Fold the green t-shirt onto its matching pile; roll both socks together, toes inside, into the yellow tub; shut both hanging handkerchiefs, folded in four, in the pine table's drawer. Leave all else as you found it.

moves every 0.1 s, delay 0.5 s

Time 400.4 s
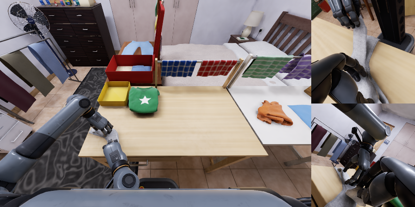C550 R449633297467583545459444572000t517542622i524555624m506553624r487548621e554620219 L421647326478598500408480533049t517486623i527420625m506420624r484420621e388593253 E500550

R493500496500504500500 L495486500498500494500i500501500m500501499r500501500
R492500496500504500500 L495484501499501492500
R492501496500503500500 L494484501499502491500t500499501r500502500
R493500496500503500500e494501505 L493484501499502491500t500495500i500502500m500501500r500501500e494491502
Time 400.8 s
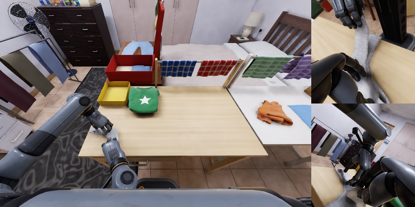C550 R447633299468583545459445572000t517542622i524555624m506553624r487548621e551620220 L420646328480598499407481532050t517486623i527420625m506419625r484420621e388593255 E500550

R494500496500504500500e496502508 L493484501499502490500t500498500m500502500r500502500e491486503
R496500497500504500500e496501508 L494487501499502490500t500496500i500502500m500501500r500501500e494490503
R497500498500503500500e497501507 L496491501500502491500t500501500i500501500m500501500e496492503
L498495501500502495500
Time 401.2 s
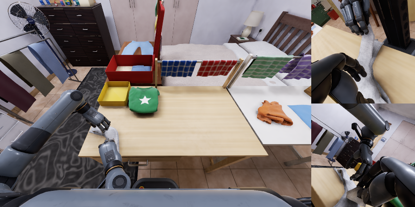C550 R445633297471583547464445575000t517542622i524555624m506553624r487548621e547620219 L419640328490599498406492533049t517486623i526421625m506420624r484420621e388591255 E500550

hold
Li500499500
hold
hold
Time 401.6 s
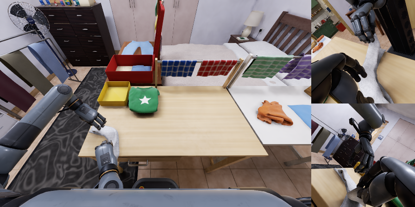C550 R442633296473583549468445577000t517542622i524555624m506553624r487548621e545620221 L417634329505600496407506536044t517483623i526423625m506422624r485422621e385587256 E500550

hold
hold
hold
hold
hold
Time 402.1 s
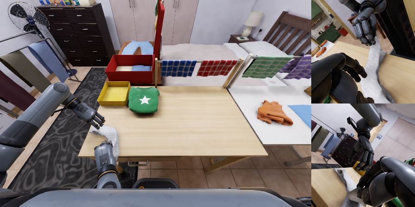C550 R442633296474583549469445577000t517542622i524555624m506553624r487548621e545620222 L416632329509599496408510538045t517484623i526422625m506422624r485422621e384586256 E500550

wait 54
R501500499500501500500e501501503
R503501499500502500500e504502507
R505502499e506503507
R507502499500501500500e507502506
R507503498500502499500e506501503
R505504498500502500500
R503506497
R502508497501501500500
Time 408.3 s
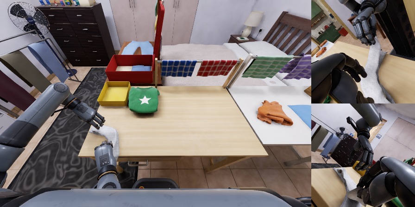C550 R442633295475583549470445578000t517542622i524555624m506553624r487548621e546621224 L416632329509599496408510538045t517484623i526422625m506422624r485422621e385586256 E500550

R502510496
R502512496501501500500
R501513495
R501514495501501500500
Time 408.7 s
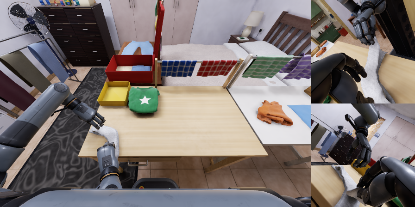C550 R445635295476583550472445578000t517542622i524555624m506553624r487548621e548621225 L416633329509600496408510538045t517484623i526422625m506422624r485422621e384586256 E500550

R501514496501501501500
R501512497501501501500
R501509498501501500500
R500506498
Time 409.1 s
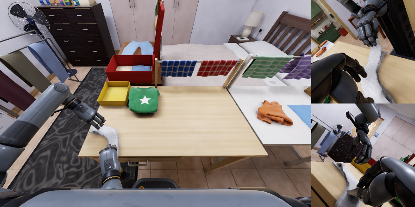C550 R446639293476583551473444578000t517542622i524555624m506553624r487548621e550622225 L416633329509599496408510538045t517484623i526422625m506422624r485422621e384586256 E500550

hold
hold
hold
R500500501494500498500
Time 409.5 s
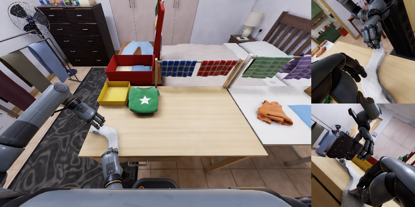C550 R446645291476582553474442578000t517542622i524555624m506553624r487548621e551622226 L416633329509599496408510538045t517484623i526422625m506422624r485422621e385586256 E500550

R500500502488500496500
R499499501486500496500t503522490i499485494m500493497r500502500
R499499501486500495500t501507498i500495498m500499499r499506500e486497494
R499499503485500495500t500497501i500501500m500503500r499508500e486499504
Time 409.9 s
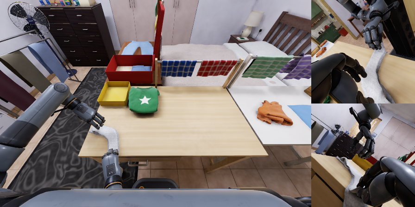C550 R446646291477581553474442577000t517542622i524555624m506553624r487548621e551622227 L416633329509599496408510538045t517484623i526422625m506422624r485422621e385586256 E500550

R499500502486500495500t500495501i500502500m500504500e489500510 L500500500
R500499501492500497500t500495501i500502500e497503520
Re507506530
Rt500499500e510506536
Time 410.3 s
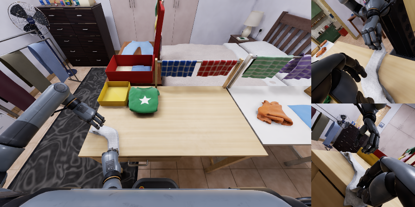C550 R446647291481590539472457586000t517541622i524555625m506553624r487549621e547620222 L416633329509599496408510538045t517484623i526422625m506422624r485422621e385586256 E500550

R501500500e509504537
Ri500499500e507502537
R500501500e506499537
R500501500e504497537
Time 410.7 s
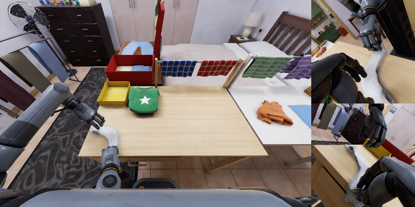C550 R446647291486596524470473591003t517537623i524557625m506557624r487557621e544621227 L416633329509599496408510538045t517484623i526422625m506422624r485422621e385586256 E500550

R501500501496500498500i500501500r500501500e500496532
R501500502491500496500i500501500e494496518 L500500500
R499500502487500495500t500497500i500503500m500502500r500503500e491497509
R499501500486500495500e491496510
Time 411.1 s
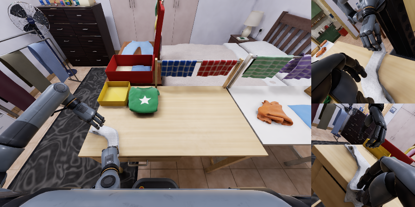C550 R446647291486596524470472591004t517536623i524557625m506557624r487557621e548623243 L416632329509600496408510538045t517484623i526422625m506422624r485422621e384586256 E500550

R500501499487500496500t500496500i500504500m500505500r500504500e493496513
R501502499489500497500e495495515
R501502499494499498500t500495500i500505500m500505500r500505500e498496514
R501501499499499499500m500504500e501497512
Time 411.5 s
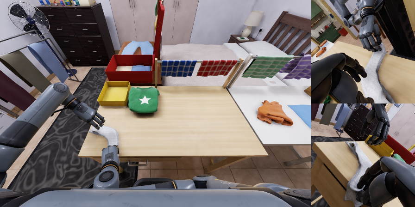C550 R446647291489598516470482594004t517536623i524557625m506557624r486558621e548621255 L416633329509600496408510538045t517484623i526422625m506422624r485422621e384586256 E500550

R501501498502499500500t500495500i500505500m500505500r500505500e504498509
R501501498503499501500t500496500i500505500m500506500r500504500
R501501498503499501500t500495500i500505500m500507500r500505500
R501501498502499501500t500495500i501505500m500508500r500505500
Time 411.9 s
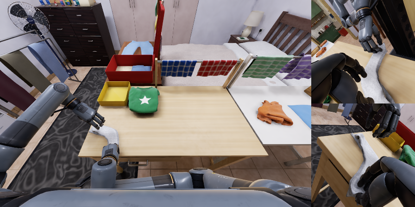C550 R446648291495600498469500595013t516532623i525561625m506562624r486562621e545619261 L416633329509600496408510538045t517484623i526422625m506422624r485422621e384586256 E500550

R501500499502499501500t500495500i501506500m500507501r500505500
R501501499t500495500i501507500m500508501r500505500
R501501498503499501500
R501502498506499502500i500501500
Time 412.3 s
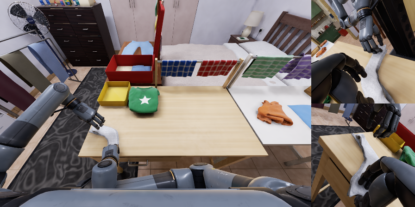C550 R447648290494600501468498595024t516527623i525567624m506568624r486567621e546618265 L416632329509600496408510538045t517484623i526422625m506422624r485422621e384586256 E500550

R501503499509500503500
R500503499510500504500m500499500
R500503499509500504500t501499500
R501503499509500504500
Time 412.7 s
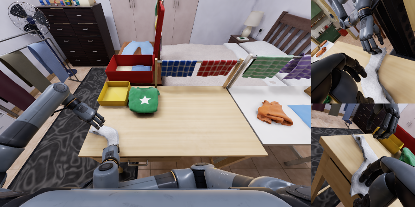C550 R447648289493600503466494594038t516521623i526575624m506577625r485574621e548619265 L416632329509599496408510538045t517484623i526422625m506422624r485422621e384586256 E500550

R501503499509500503500i500501500m500499500r500501500
R500503499509500503500m500499500
R500504499510500504500t500498500i500502500m500501500r500502500
R501506498514500506500m500501500
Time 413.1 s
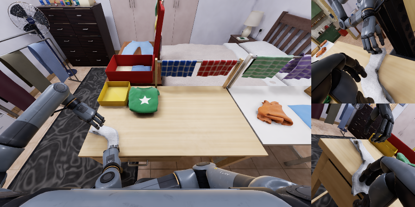C550 R447649289488598517466480592040t516519623i526575624m506578625r485575621e550619265 L416632329509599496408510538045t517484623i526422625m506422624r485422621e384586256 E500550

R501507498516500506500t500497500i500503500m500502500r500503500
R501507498516500506500m500501500
R500505499511500505500
R500502500505500502500
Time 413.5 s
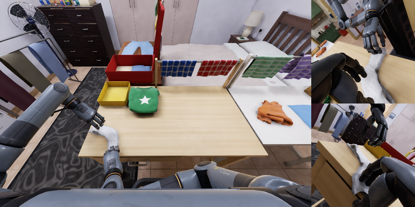C550 R447650289483594530468466588041t517519623i526575624m506577625r485576621e552619266 L416632329509599496408510538045t517484623i526422625m506422624r485422621e384586256 E500550

hold
hold
hold
hold
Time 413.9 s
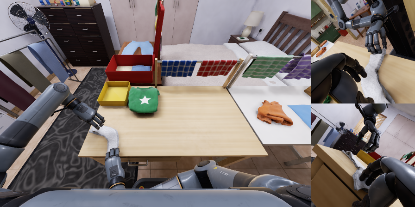C550 R447653289476583551472444578046t517516623i526578624m506579625r485578621e553619266 L416632329509600496408510538045t517484623i526422625m506422624r485422621e384586256 E500550

R500500500504500502500t500501500r500497500
R499501500508501503500t500507500i500497500m500498500r501494500
R499501501509502503500t500502500i500498500r500498500
R499500501509501503500t500504500i500496500m500495500r500496500
R499500501510501503500i500495500m500495500e492498503
R499501501510501504500t500503500m500495500r500495500
